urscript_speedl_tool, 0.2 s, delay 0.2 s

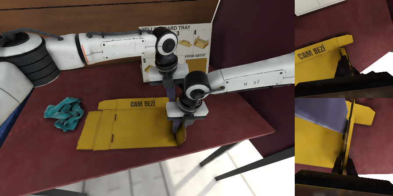R 129 477 238, -1 100 0, 100 1 5, 15. L 106 393 332, 24 97 1, 96 -24 -14, 0. Base. Head 0 49. Camera 495, 0 75 66, 100 0 0

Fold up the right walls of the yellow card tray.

speedl(in_tool([0.000, 0.000, 0.000, 0.00, 0.00, 0.00]), a=5) # right
rq_move(226) # right
speedl(in_tool([-0.001, -0.013, 0.069, -0.01, 0.01, -0.12]), a=5) # left
rq_move(255) # left
set_base([0.000, 0.000, 0.00])
set_head([0.00, 0.00])
